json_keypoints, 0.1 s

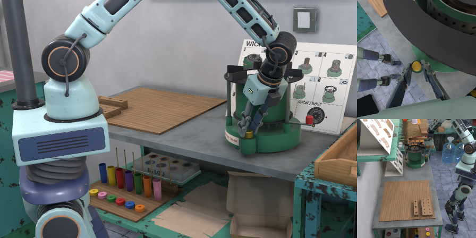R 513 -18 950, -9 47 -88, 98 20 0, 30. Base. Camera -43 -1182 1408, 27 91 -31, 95 -30 -5
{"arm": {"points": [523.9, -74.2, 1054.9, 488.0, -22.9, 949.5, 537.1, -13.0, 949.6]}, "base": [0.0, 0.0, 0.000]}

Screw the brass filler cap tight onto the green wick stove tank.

{"arm": {"points": [521.0, -74.6, 1054.8, 488.1, -21.8, 949.4, 535.0, -14.1, 949.4]}, "base": [-0.1, 0.0, 0.000]}
